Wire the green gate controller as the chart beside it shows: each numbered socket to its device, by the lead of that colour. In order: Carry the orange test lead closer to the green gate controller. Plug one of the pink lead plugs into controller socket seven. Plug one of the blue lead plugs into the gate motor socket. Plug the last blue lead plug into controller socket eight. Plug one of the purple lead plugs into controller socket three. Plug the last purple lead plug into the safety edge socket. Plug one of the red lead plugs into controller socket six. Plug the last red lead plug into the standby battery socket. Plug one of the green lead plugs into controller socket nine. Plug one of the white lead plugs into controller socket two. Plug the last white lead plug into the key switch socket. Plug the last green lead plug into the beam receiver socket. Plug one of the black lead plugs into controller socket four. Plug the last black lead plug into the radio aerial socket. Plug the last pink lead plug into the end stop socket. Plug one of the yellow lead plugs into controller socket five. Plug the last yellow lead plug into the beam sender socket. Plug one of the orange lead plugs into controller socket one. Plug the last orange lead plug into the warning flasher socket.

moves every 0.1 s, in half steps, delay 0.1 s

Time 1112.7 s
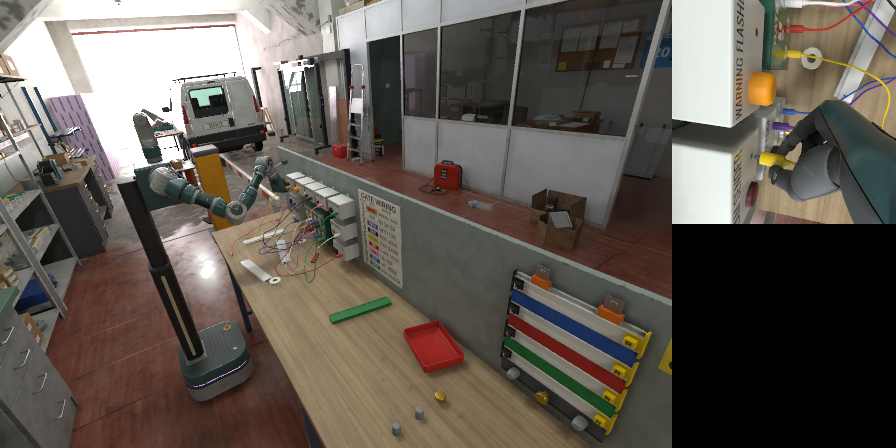C526 R416650694520549585518583448003t515535624i516560625m507545564r490543558l479542552e366646606

R503498504
R503498506
R501500504
hold
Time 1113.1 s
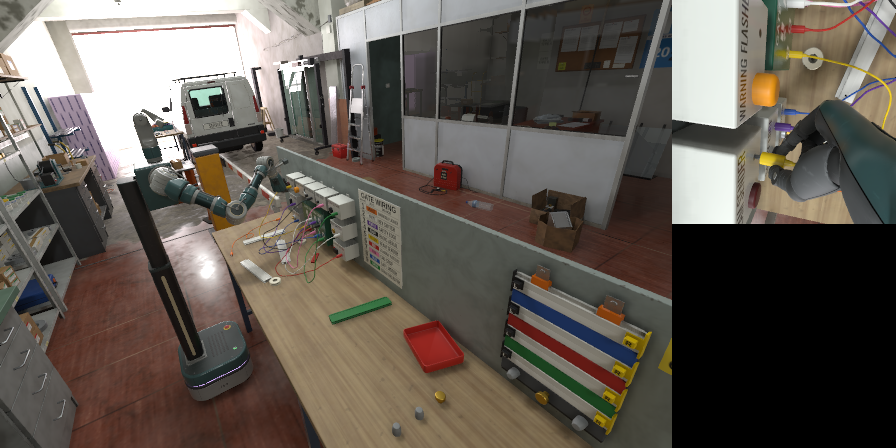C526 R417650695520549585518583448003t515535624i516560625m507545564r490543558l479542552e366646606

Ri501492498
Rt502508498i502490497r500500499
Rt502510497i502489496m500500499l500500499
R498498502t502511497i502488496
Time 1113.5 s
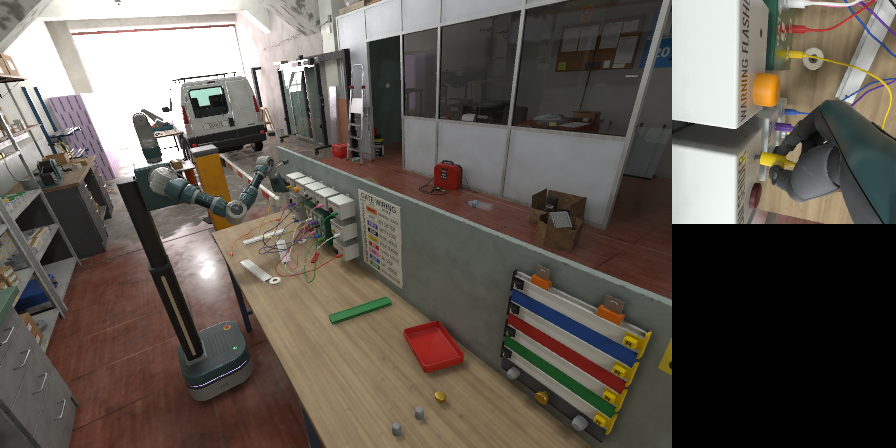C526 R417650695520549585518583448002t515535624i516560626m507545564r490543558l479542552e366646606

Rt503516495i503484494
R501498504t503518494i503482493r500501499
R503498504
R503498506
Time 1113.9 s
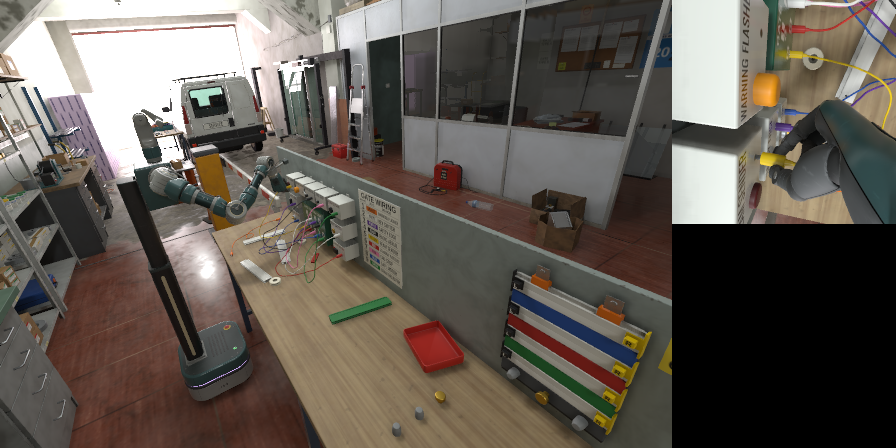C526 R417650695520549585518583448001t515536624i516560625m507545563r490543557l478541551e366646607

R505498505t504517494
R505500507
R505498507
hold
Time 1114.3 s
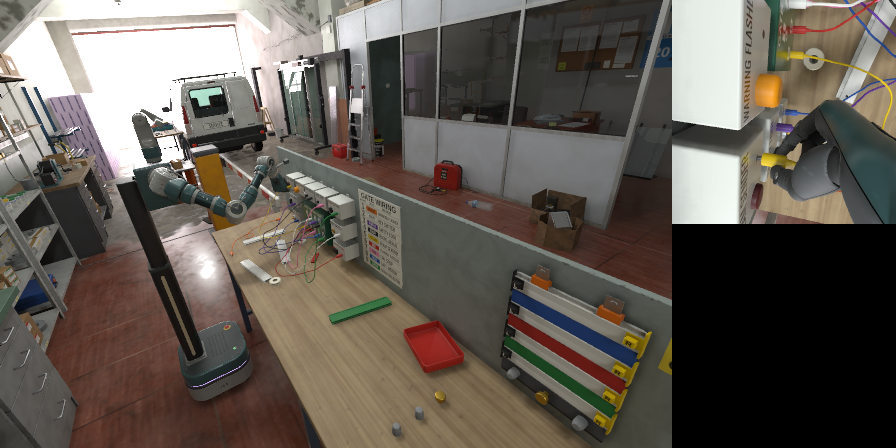C526 R417650695519549585518583448001t513536624i516560625m507545563r490543556l478542551e366645607

hold
hold
Rt506517494
hold
R503500506
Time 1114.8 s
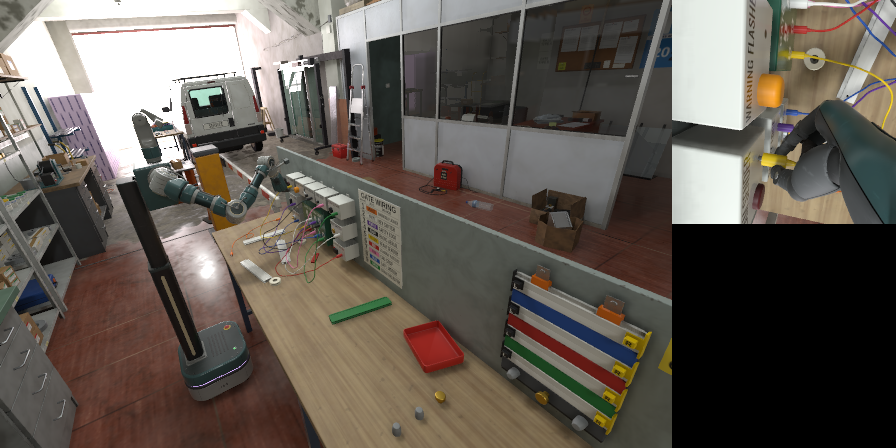C526 R418650695519549585518583448001t513536624i516560625m507545563r490543556l478542551e367645607

hold
hold
Rt507517494
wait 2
R501498506t504509497i501491497
R499498504t499500500i500499500
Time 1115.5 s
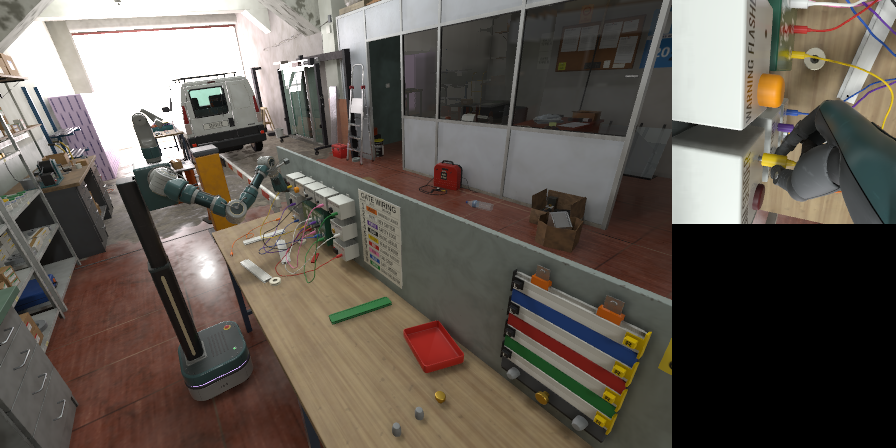C526 R418650695519549585518583448001t513536624i516560625m507545563r490543556l478542551e367645607

Rt500499500i500501500
Rt500498500i500501500
R488500500502492498500t501498500i500502500
R479500498503484495500t501497500i500502500
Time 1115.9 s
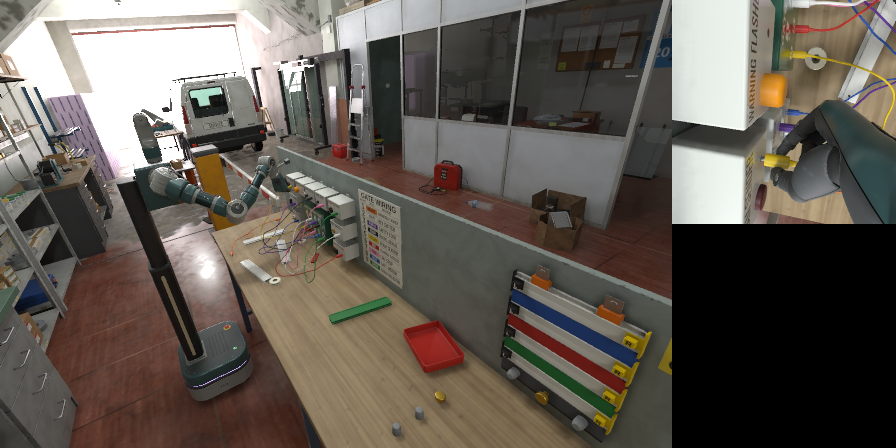C526 R418650696520549585518583448004t512534624i515562626m507545563r490543556l478542551e367645608

R477502494505480495500i500503499
R479504496504480497500t500498500
R479510508502486498500i500501500m500500501
R483514519t501498500m500499505r500500503l500499504
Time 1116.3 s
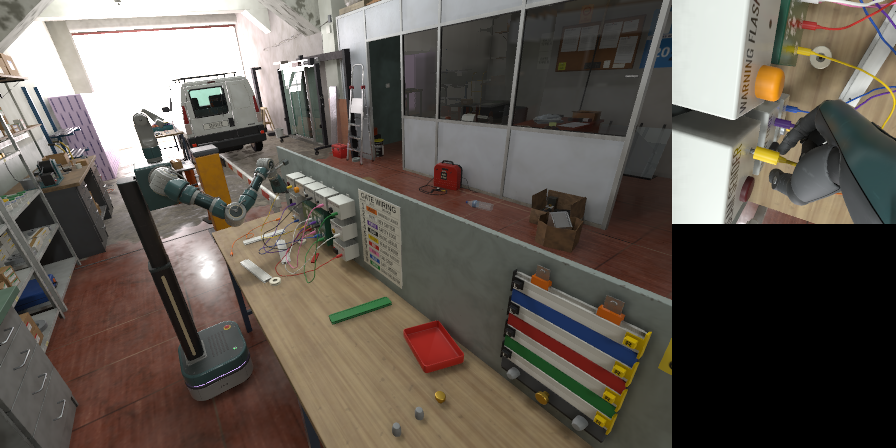C526 R414650695510546588526584453008t513531624i515565625m507545563r490543556l478542551e365647604

R487512517m499500506r500498506l500499503
Rm499500503r500496505l501498506
R496498501t501499501m500498504r500498505
Rm500498504r500499503l500500503
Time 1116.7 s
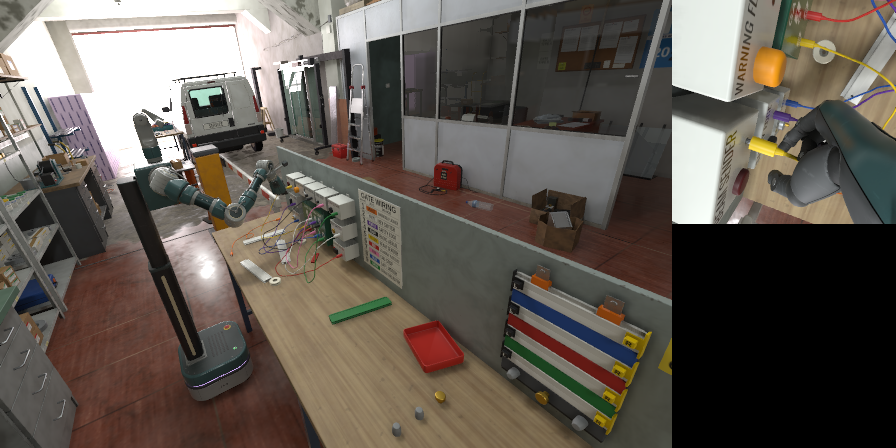C526 R412653698508546588528584453010t514529624i515566625m506545568r490541561l478540555e364648604

Rm500500505l500500502
Rm500500502r500500502
Rt501506500i500495500m500501502
Rl500500501
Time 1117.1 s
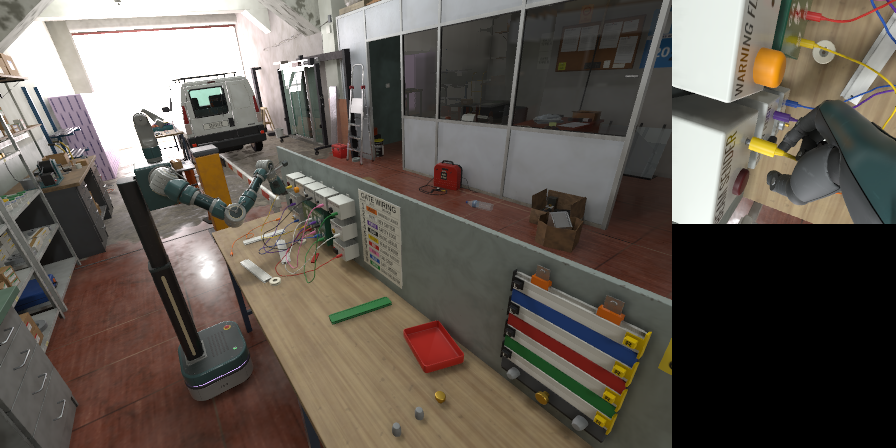C526 R412653697508546588528584454010t515529625i515566625m506543573r490540565l479539559e364648604

Rt500506500i500495500
Rt500505500i501495500
Rt500505500i501495500
Rt500505500i501494500
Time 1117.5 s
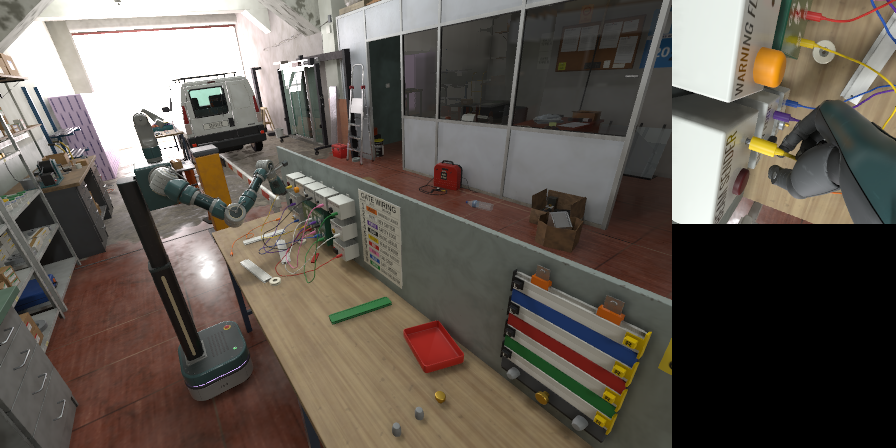C526 R412653697508546588528584454001t515535625i516560626m506544574r490540566l478539560e364648605

Rt500506500i500495500
Ri500494500
R497498496t500505499i500496499e505494493
R497496492t501511496i502489496m500500498r500500498l501500498
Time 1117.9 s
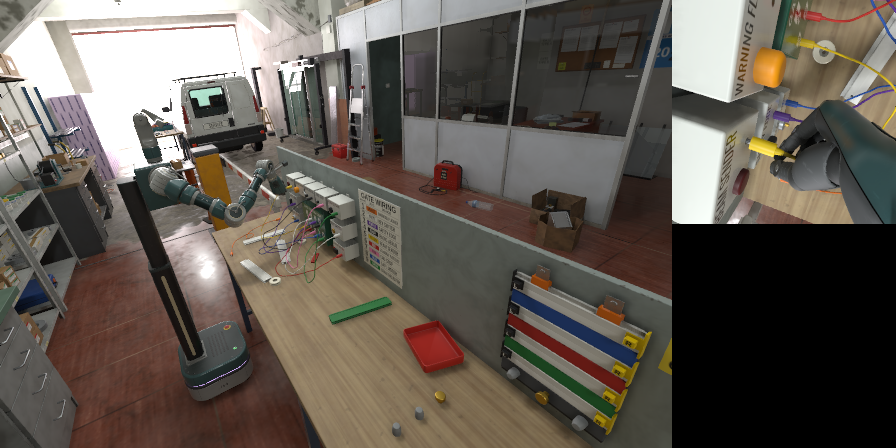C526 R412653697508546588528584453000t515541625i516554626m506544574r490540566l478539560e364648605

R498494490500500502500t501518494i503484494m500500497r500500497l501500497
R501496494t502522492i504482492m500500497
R504496499t501518495i502487495m500500497r500500497l501500497
R505496503t501513497i501491497m500500497r500500497
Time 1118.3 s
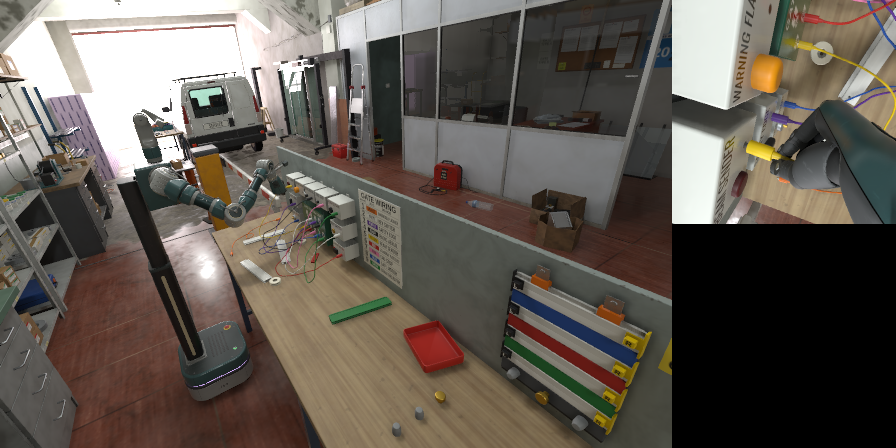C526 R413652696507546588527584454000t515541625i517550625m506544571r490540563l479539557e365647603

R505498507m500500497l500500498
R505500507t502512496m500500497r500500497l500500498
R508500509500500498500t502514495i502487495m500500497l500500498
R508500511t503515495i503485495m500500497r500501497l500501498
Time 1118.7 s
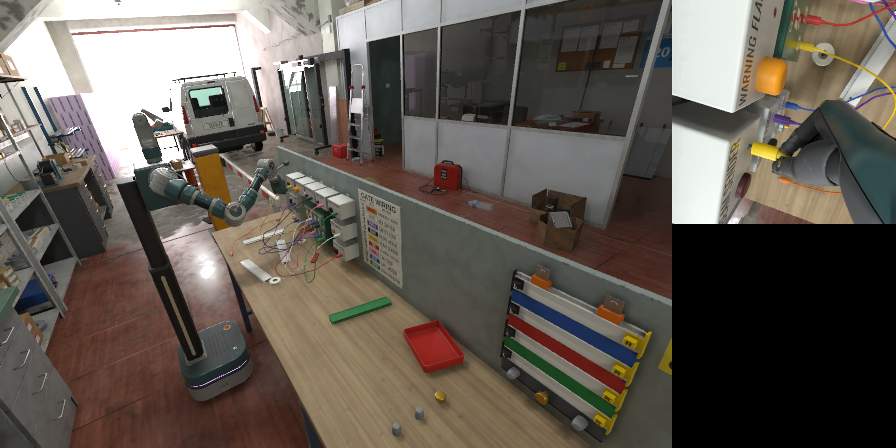C526 R414652696507546588527584454000t513543625i516553626m506544568r491540560l479539554e366647604

R506500511t503517494i503483493m500500497l500501498
R506496509t503518494i503481493
R508494509t503519493i503479491m500501498r499501499l500501499
Rt504520493i503478491
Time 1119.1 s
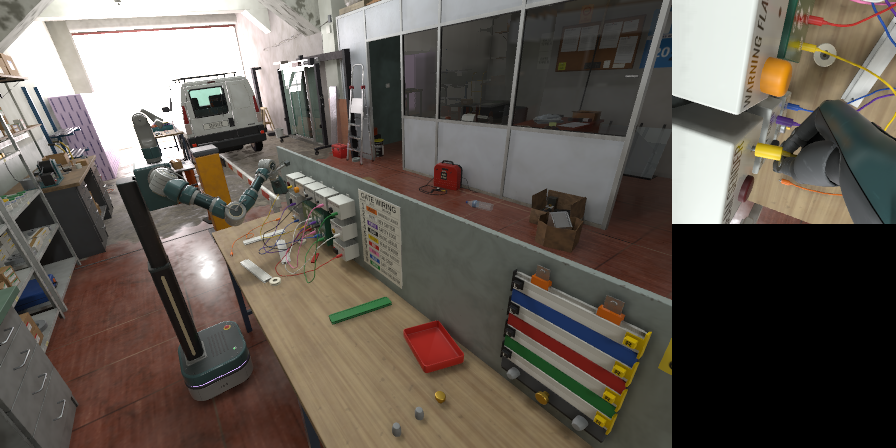C526 R415653697508547588527584453000t513545625i517554626m506544564r491541557l479540552e366647605

R506494509r499501499l500501499
Rr500502499
hold
R508492509
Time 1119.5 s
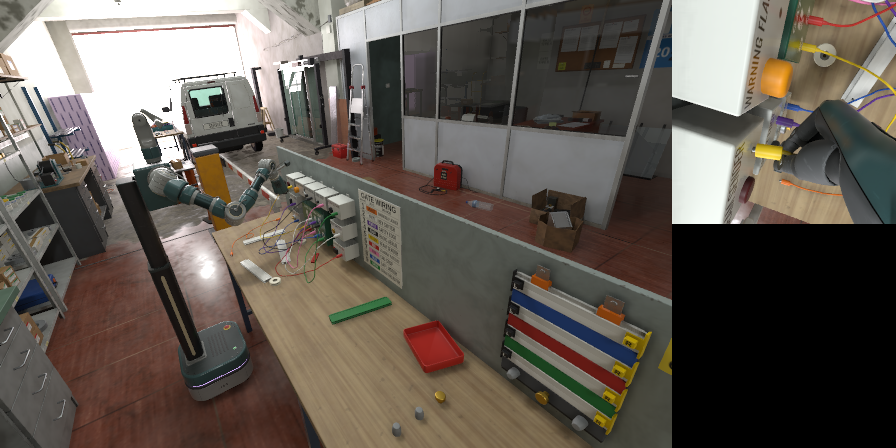C526 R415653697508547588527584453000t512545625i517554626m506545564r490542556l478542551e366647605

R512488512502498498500
R517486513
R517488513
R519490513
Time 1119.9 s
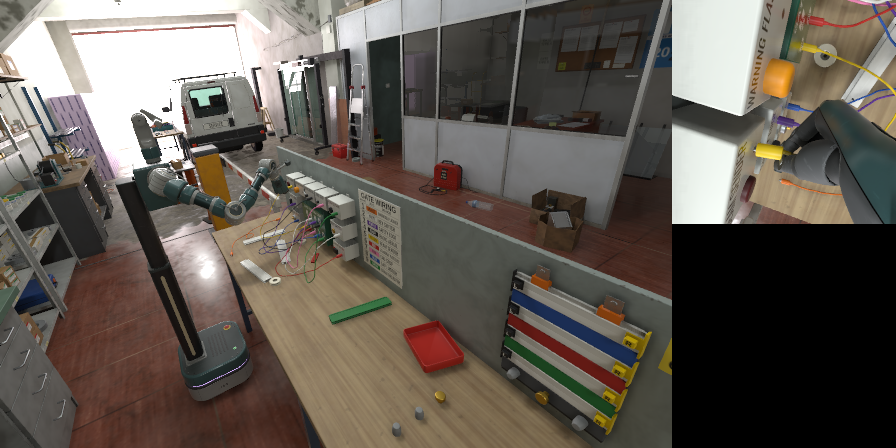C526 R415652697507547588527584453000t512545625i516554626m506545564r490543556l478542551e366646606

hold
hold
R524492518501498496500
R527492524503498493500
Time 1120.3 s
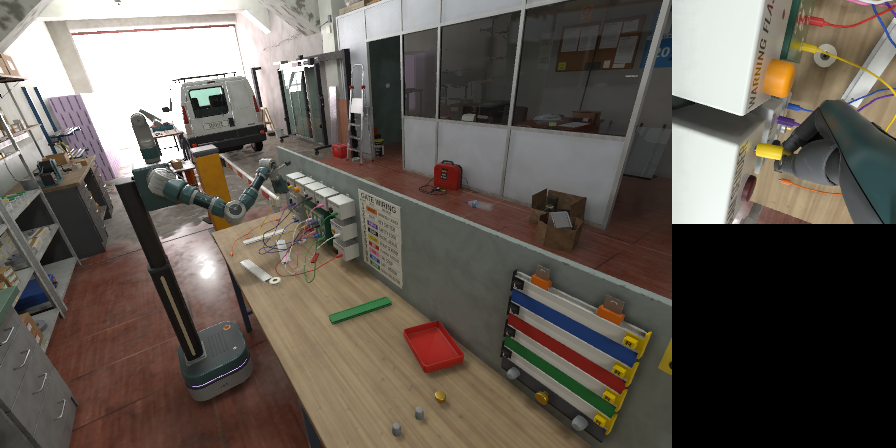C526 R415652697507547588527584453000t512545625i516555626m506545564r490543556l478542551e366646606

R525494526
R523496524
hold
hold
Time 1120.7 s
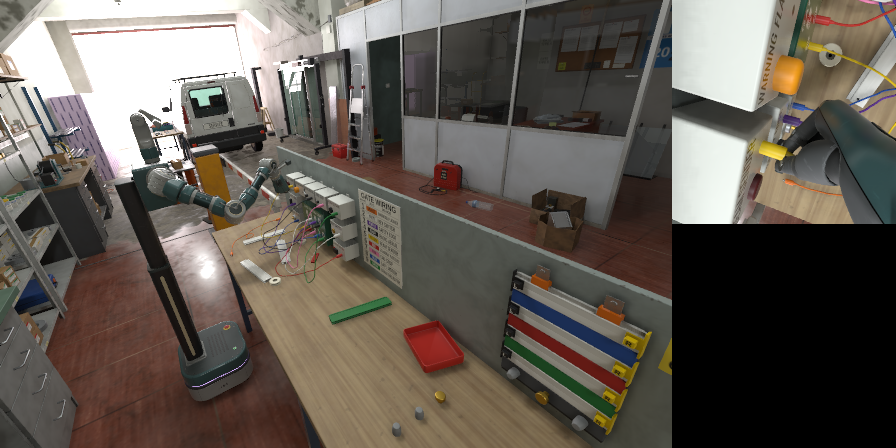C526 R417652699508546588528584454000t509545625i516555627m506545563r490543556l478542551e366645608

hold
hold
R507494507t508519493
R500494502t508510496i503485494m500499501r500499502l500499501
R498494502t506493500i500500498m500499504r500499503l501498506
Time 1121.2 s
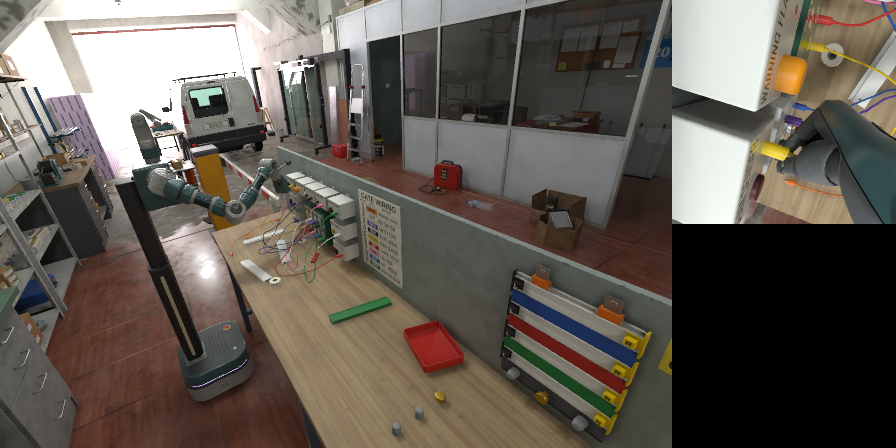C526 R417652699508546588529584454000t509546624i516555627m506546563r490543556l478542551e366646608

R500492502t506482500i498512499m500499506r500498508l501498505
R509484492t506480500i498515499m500499509r500499505l501499507
R508478476498498498500t502485500i498513500m500498505
R497468462495500493500t500494500i499505500m500499504r500500502l500500502
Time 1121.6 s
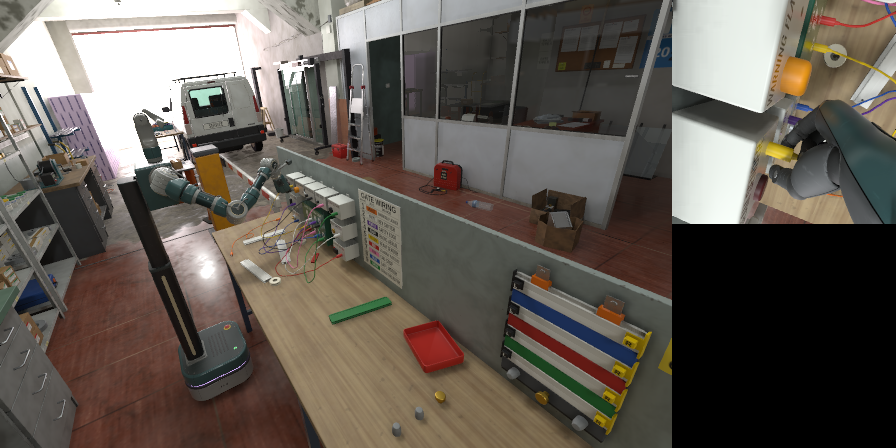C526 R418651700508546589529584454006t515532624i516563625m506544570r490541562l479539557e367646607

R482460456491500485500m500500502l500500501
R468458459488500480500i500499500r500500502
R461462462488502476500r500500502e503488463
R464470470490502479500
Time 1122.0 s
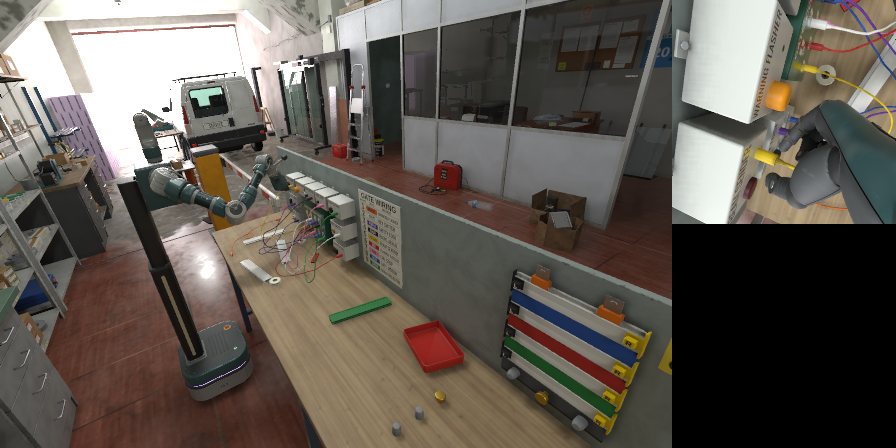C526 R416644690512550586537578450015t515526624i515568625m506543574r490541564l479539559e368644601

R472478479491500485500r500499501
R486488490
R493494497
R496498501500500500500
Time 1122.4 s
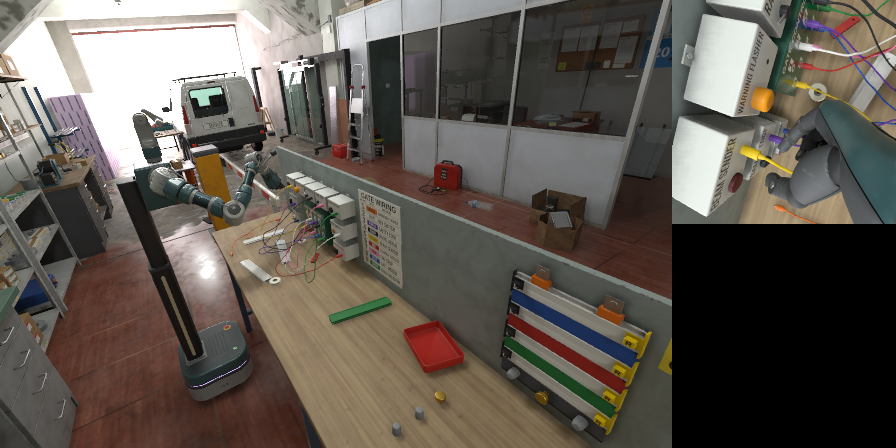C526 R411639685519553583545571445014t515526624i515568625m506543574r490540566l479539560e368642596

hold
hold
Re511476480
Re520452464
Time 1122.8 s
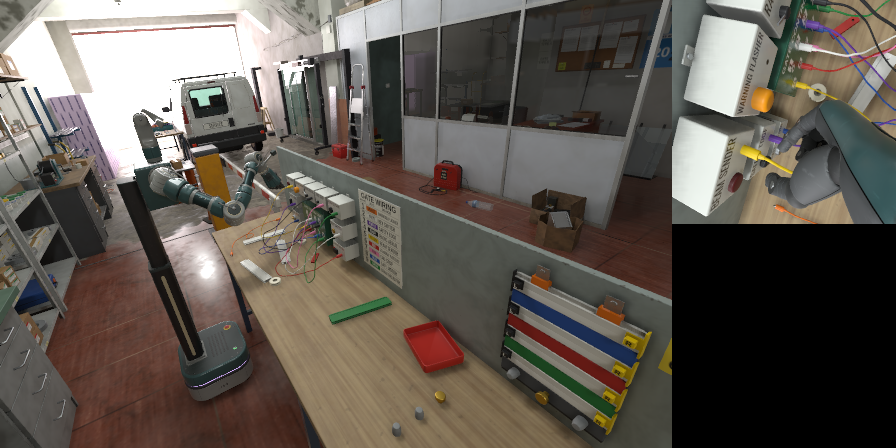C526 R411639685518553583544571445014t515526624i515568625m506543574r490540566l479539560e368642596

Re521440460
R498498500e518440464
Re516438467
Re515438469
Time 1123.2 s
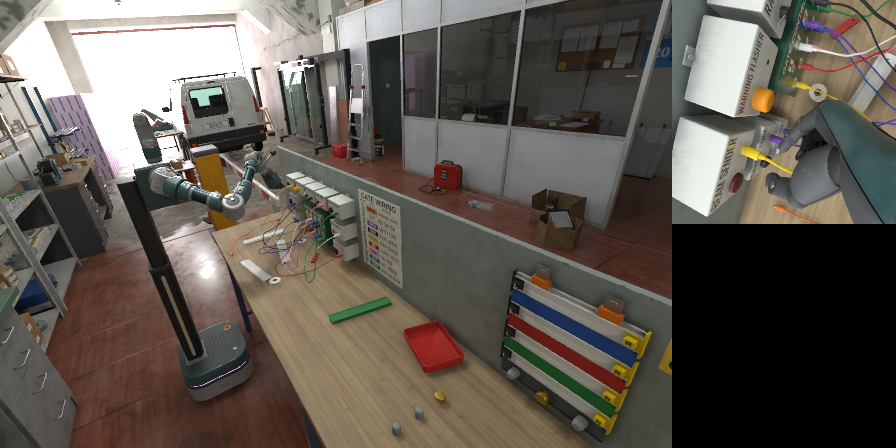C526 R411639685519553583544571445014t515526624i515568625m506543574r490540566l479539560e372631589

Re512440474
Re510438478
Re509438480
Re504458487
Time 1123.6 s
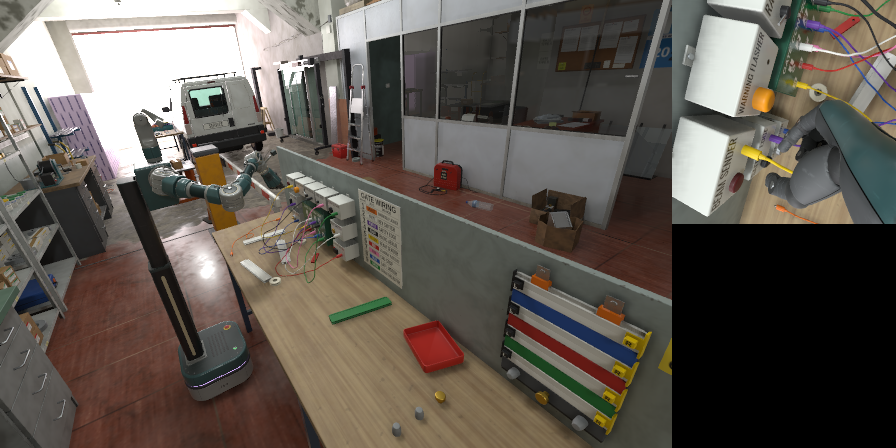C526 R411639685519553583544571445014t515526624i515568625m506543574r490540566l479539560e375618583

hold
R496500501
hold
hold
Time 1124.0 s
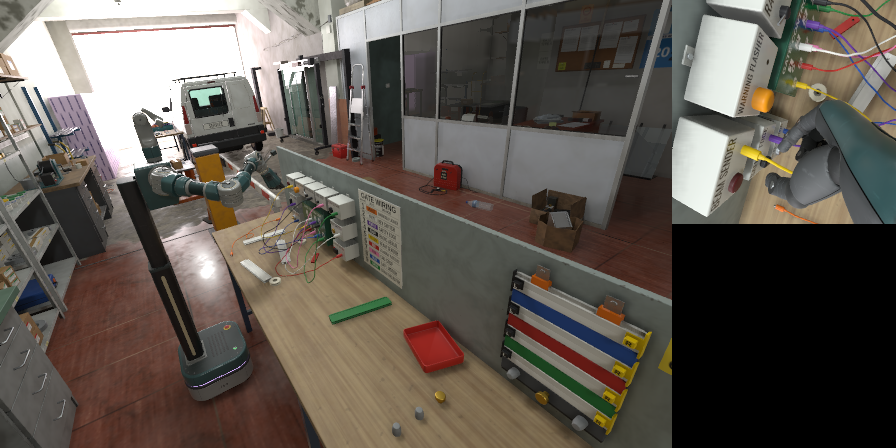C526 R411639685518553583544571445014t515526624i515568625m506543574r490540566l479539560e375613582

R478492492498488500500i499500500
R458486483496474503500t500502500i500499500
R439484474494458501500t500506499i500495499m500500499r500500499l500500499
R428490472493448497500t500501500i501500500m500501500r499500500l500499500e483486448
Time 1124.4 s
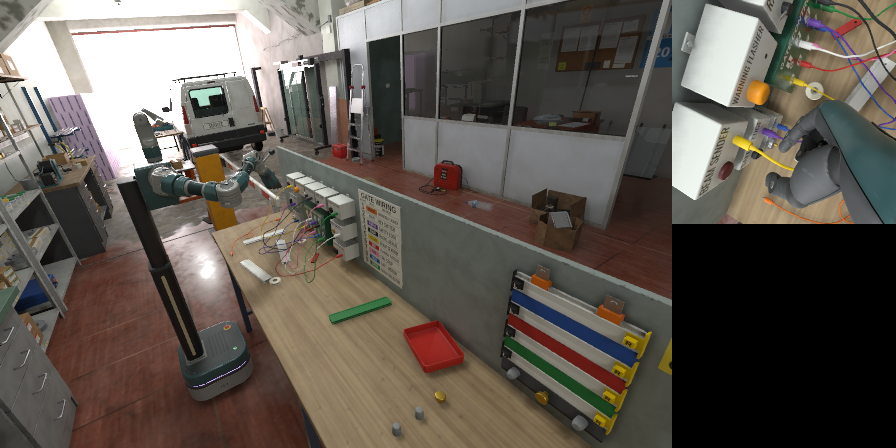C526 R406638683508554583550570449013t515527624i515568625m506543574r490540566l479539560e374612579

R429506480494446487500t500505499i500495499m500500499r500500499l500500499
R437522489494448479500t500498501i500501501m500500501r500500501l500500501
R443534498495450470500t500502500i500498500m499500500r500501500l501500500
R447540499496452468500t500498501i500501501m500500501r500500501
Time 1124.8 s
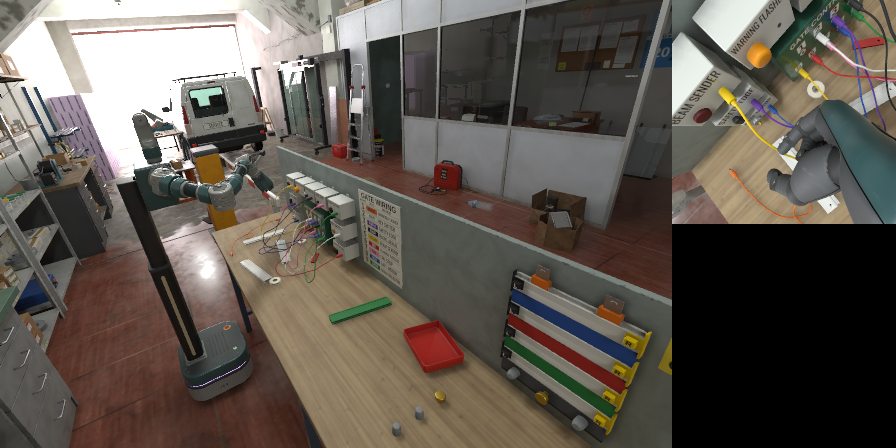C526 R391640679483559579573561470009t515529624i515565625m506543574r490540566l478539559e371611569

R449542501496454466500
R451544501498454464500t500498500
R452546503498454464500
R452546503498454464500
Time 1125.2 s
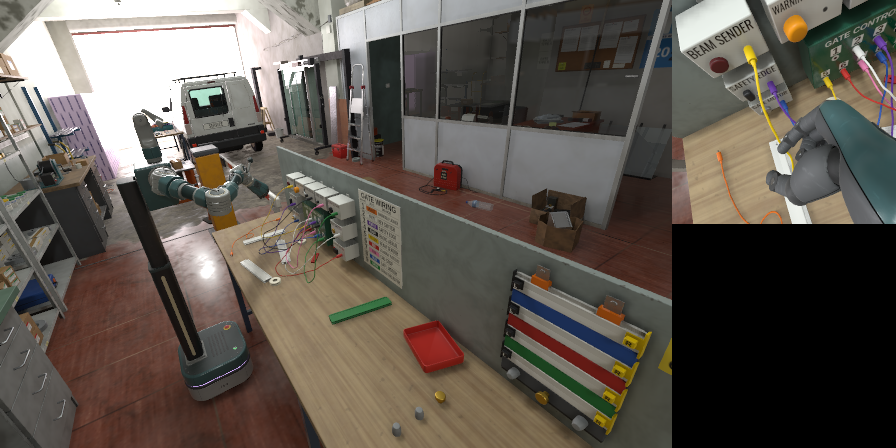C526 R381650678474567570592539497011t515528624i516566626m506543574r490540566l479539559e368614564

R452546505498456464500e487512482
R450546505498456464500e489508484
R450546503498456464500
R450546503498454464500
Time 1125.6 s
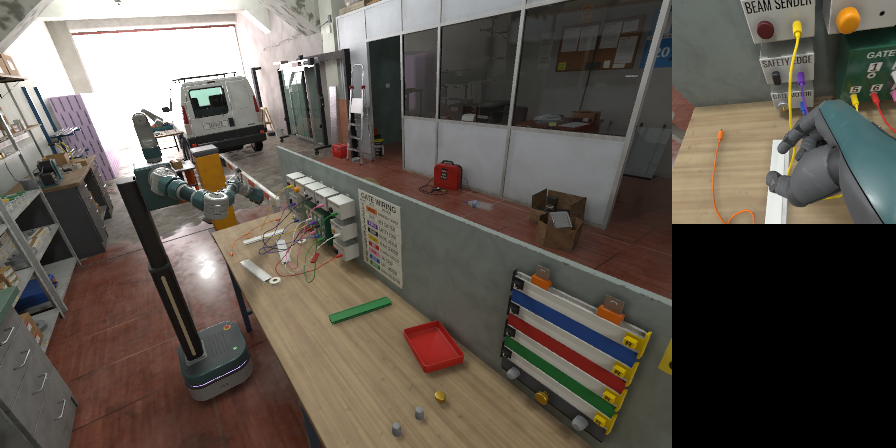C526 R371660679471575559595514528011t515528624i516566626m506543574r490540566l479539559e365617561

R452544503498454466500
R451542501496452468500
R453540498495452470500
R457538498495450472500
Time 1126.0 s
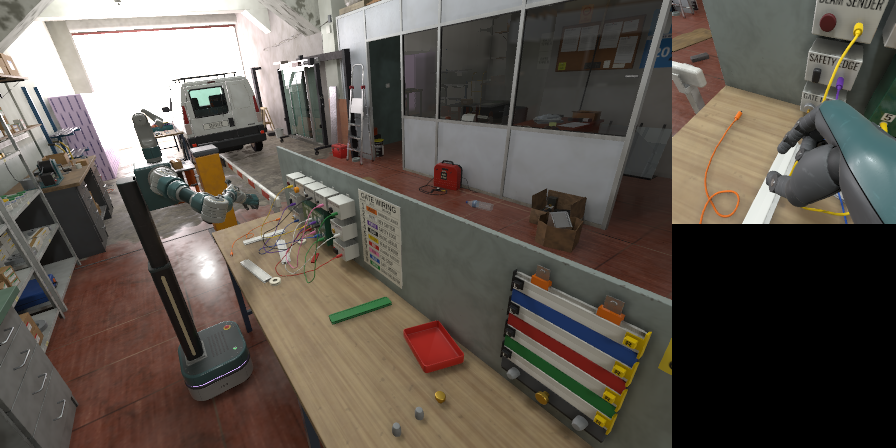C526 R362670678473584547581494558011t515528624i516566626m506543574r490540566l479539559e363620560

R459534497493448475500
R461532497492448479500e514476508
R463530497493450481500e519468515
R464526494491452483500e520468521
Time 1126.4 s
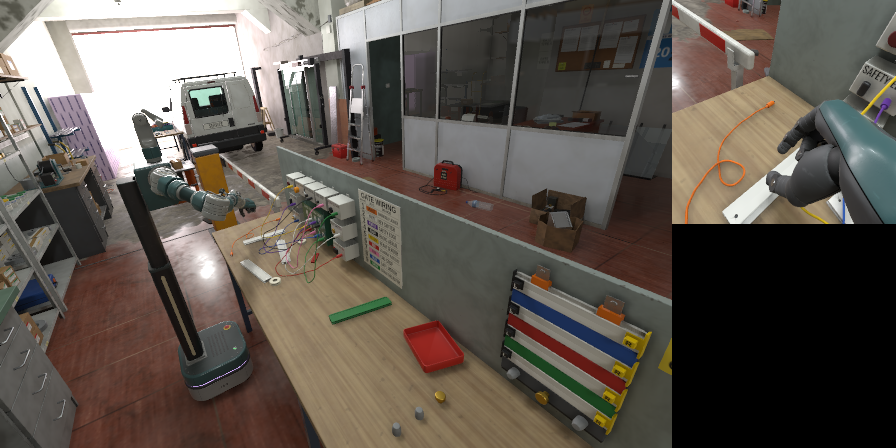C526 R354678677473590533553485584011t515528624i516566626m506543574r490540566l479539559e365619561

R466524494489454486500e523466526
R466522494489456486500e526460532
R469520495490456488500e528456544
R470520493490456488500e527454548
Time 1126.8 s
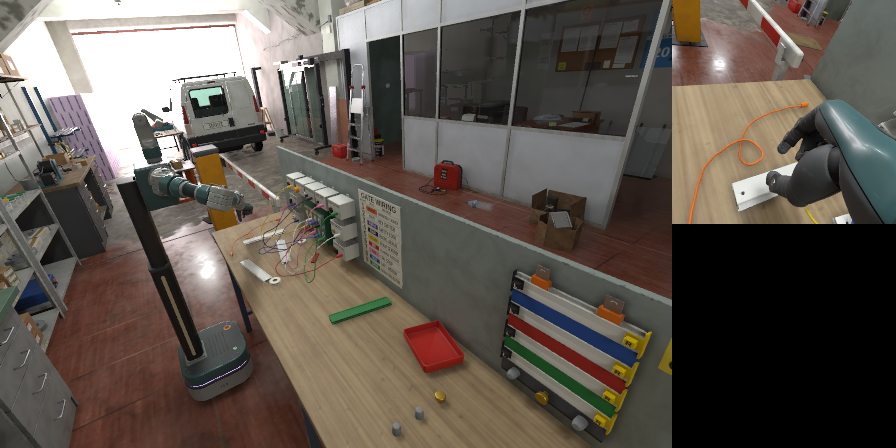C526 R347683675474595518521487597011t515528624i516566626m506543574r490540566l479539559e369612567

R470520493488456490500
R470518493488458490500e523460551
R470518493488456490500e517482548
R466520490486452488500e515492550
